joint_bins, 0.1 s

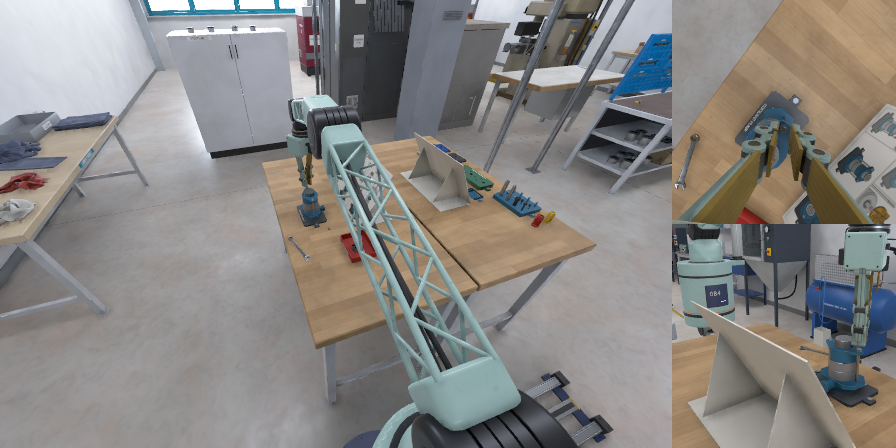R joints 2 73 33 0 74 146, 1129 -48 172, 0 0 -100, 52 -86 1, 18. Torso joints 281. Camera 58 182 858, 70 -25 -66, -34 -94 0

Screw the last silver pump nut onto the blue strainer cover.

129 121 142 129 121 105 25 128
